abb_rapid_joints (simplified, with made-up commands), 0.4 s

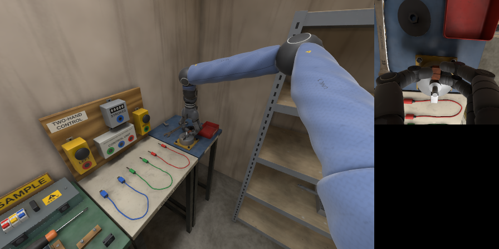R joints 113 29 -122 86 -71 21 -78, 878 -219 53, -1 -1 -100, -73 -68 1, 11, tips 0 -18 158, 15 15 160, -15 15 160. Torso joints 594. Base. Head -13 31. Camera 146 -26 582, 83 -20 -53, -23 -97 0
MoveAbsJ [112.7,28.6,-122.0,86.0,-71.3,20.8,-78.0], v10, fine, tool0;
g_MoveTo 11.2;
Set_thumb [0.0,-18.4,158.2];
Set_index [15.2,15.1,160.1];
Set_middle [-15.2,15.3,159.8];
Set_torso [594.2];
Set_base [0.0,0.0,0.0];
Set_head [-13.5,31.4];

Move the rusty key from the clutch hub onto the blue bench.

MoveAbsJ [114.1,28.7,-121.4,85.9,-72.7,21.9,-78.1], v60, fine, tool0;
g_MoveTo 0.0;
Set_thumb [0.0,-0.7,147.7];
Set_index [15.2,-1.0,151.3];
Set_middle [-15.2,-1.2,151.3];
Set_base [-0.1,0.0,0.0];
Set_head [-13.4,31.2];
